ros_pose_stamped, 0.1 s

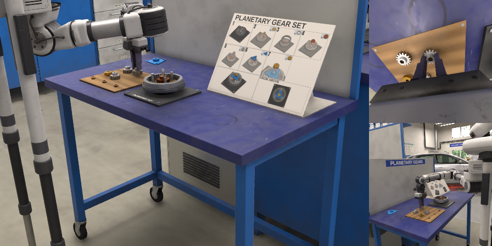R 645 110 49, 1 0 -100, 7 -100 0, 20. Base. Camera -322 -1540 549, 54 75 -37, 80 -60 -4
pose: {position: {x: 0.6448, y: 0.1101, z: 0.0487}, orientation: {x: 0.999, y: 0.035, z: 0.004, w: 0.001}}
gripper: {position: 0.0201}
base: {forward: 0.0000, left: 0.0000, turn_left: 0.000}

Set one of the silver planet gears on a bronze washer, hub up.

pose: {position: {x: 0.6449, y: 0.1057, z: 0.0908}, orientation: {x: 0.999, y: 0.035, z: 0.004, w: 0.001}}
gripper: {position: 0.0087}
base: {forward: 0.0000, left: -0.0001, turn_left: 0.000}
